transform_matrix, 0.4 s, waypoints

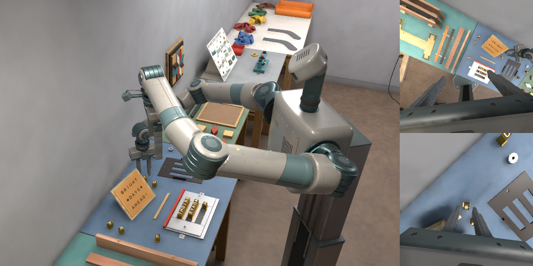R 570 -521 55, 0 0 -100, -99 -15 0, 36. L 569 -103 544, 0 0 -100, 0 -100 0, 128. Base. Camera 729 989 1359, -23 -79 -57, -96 26 3
right matrix: 0.153 -0.988 0.002 0.570 -0.988 -0.153 0.004 -0.521 -0.003 -0.003 -1.000 0.055; gripper: 0.036
left matrix: 1.000 0.000 -0.002 0.569 0.000 -1.000 0.003 -0.103 -0.002 -0.003 -1.000 0.544; gripper: 0.128
base: 0.000 0.000 0.000

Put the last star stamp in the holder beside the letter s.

right matrix: 0.153 -0.988 0.002 0.570 -0.988 -0.153 0.003 -0.522 -0.003 -0.002 -1.000 0.027
left matrix: 1.000 0.000 -0.002 0.569 0.000 -1.000 0.002 -0.103 -0.002 -0.002 -1.000 0.544
